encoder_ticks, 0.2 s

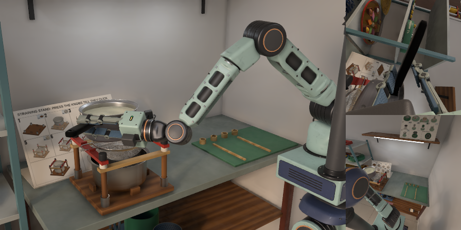R joints -75 45 -1 96 44 -57 -146, 398 679 1172, 79 61 -3, -29 41 86, 39. Torso joints 425. Base. Camera -587 1080 1551, 77 -56 -32, -58 -81 1
1199,2557,2036,3141,2550,1394,389,39,425,0,0,2048

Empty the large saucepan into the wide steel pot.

1188,2564,2024,3146,2549,1385,340,0,425,0,0,2048
